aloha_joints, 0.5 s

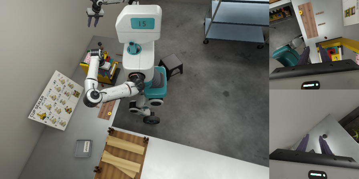R joints -24 110 51 108 -81 82 -86, 484 -382 311, 50 0 -86, -75 -50 -44, 46. L joints 127 35 -94 123 -55 89 -21, 297 104 238, 0 0 -100, 95 -30 0, 41. Torso joints 251. Base. Camera -50 710 1209, 11 -45 -89, -99 -6 -9
[2.223, 0.606, -1.637, 2.145, -0.960, 1.549, -0.367, 0.32, -0.412, 1.919, 0.885, 1.886, -1.406, 1.431, -1.508, 0.36, 0.251, 0.000, 0.000, 0.000]

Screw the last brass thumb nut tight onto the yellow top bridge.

[2.244, 0.788, -1.774, 2.281, -1.034, 1.507, -0.078, 0.32, -0.412, 1.918, 0.884, 1.887, -1.408, 1.431, -1.507, 0.36, 0.251, 0.000, 0.000, 0.000]
